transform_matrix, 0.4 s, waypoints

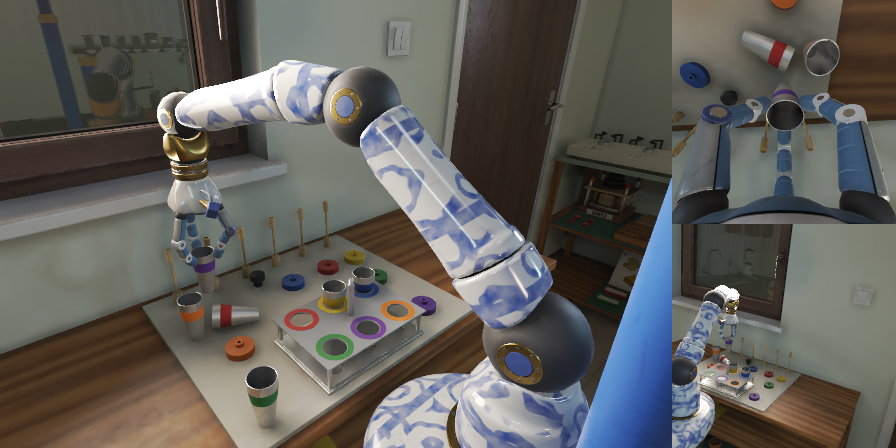R 606 162 153, 0 0 -100, 56 83 0, 38, tips 0 -26 147, 24 14 146, -23 14 146. Base. Camera -76 410 522, 69 -59 -42, -65 -76 0
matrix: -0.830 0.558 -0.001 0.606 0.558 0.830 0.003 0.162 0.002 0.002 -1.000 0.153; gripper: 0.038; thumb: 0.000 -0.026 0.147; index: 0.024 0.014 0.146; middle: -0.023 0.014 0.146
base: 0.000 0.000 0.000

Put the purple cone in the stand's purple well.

matrix: -0.758 0.652 -0.004 0.536 0.652 0.758 0.006 0.121 0.007 0.002 -1.000 0.204; gripper: 0.023; thumb: 0.000 -0.025 0.146; index: 0.022 0.013 0.145; middle: -0.021 0.012 0.146
